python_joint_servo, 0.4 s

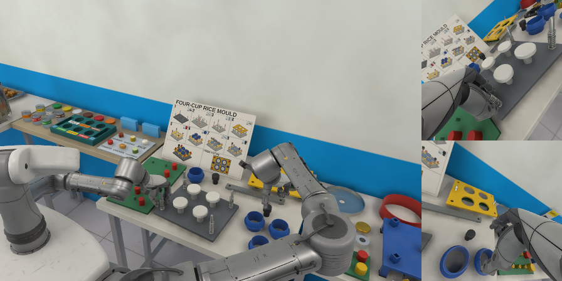R joints 82 63 -74 87 -115 70 -116, 722 -270 137, -1 0 -100, 96 -29 -1, 80, tips 11 3 134, 26 99 135, 7 99 135, -11 44 71. L joints 46 48 -56 132 33 -87 67, 566 118 50, 0 0 -100, -97 25 0, 9, tips 16 -37 133, 25 -67 136, 6 -57 134, -11 -47 60. Torso joints 664. Base. Camera -129 -496 893, 74 43 -52, 51 -86 3
right.servo_j([1.430, 1.106, -1.294, 1.522, -2.014, 1.226, -2.024])
right.gripper.move(0.080)
right.move_thumb(0.011, 0.003, 0.134)
right.move_index(0.026, 0.099, 0.135)
right.move_middle(0.007, 0.099, 0.135)
right.move_ring(-0.011, 0.044, 0.071)
left.servo_j([0.805, 0.836, -0.972, 2.300, 0.571, -1.524, 1.162])
left.gripper.move(0.009)
left.move_thumb(0.016, -0.037, 0.133)
left.move_index(0.025, -0.067, 0.136)
left.move_middle(0.006, -0.057, 0.134)
left.move_ring(-0.011, -0.047, 0.060)
torso.move(0.664)
base.move(0.000, 0.000, 0.000)

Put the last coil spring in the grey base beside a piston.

right.servo_j([1.443, 0.841, -1.318, 1.166, -2.096, 1.247, -1.939])
right.move_thumb(0.011, 0.002, 0.134)
right.move_index(0.026, 0.100, 0.135)
right.move_middle(0.006, 0.099, 0.135)
left.servo_j([0.863, 0.851, -0.920, 2.339, 0.663, -1.586, 1.173])
left.gripper.move(0.030)
left.move_thumb(0.014, -0.026, 0.134)
left.move_index(0.025, -0.075, 0.135)
left.move_middle(0.006, -0.072, 0.135)
left.move_ring(-0.011, -0.045, 0.065)
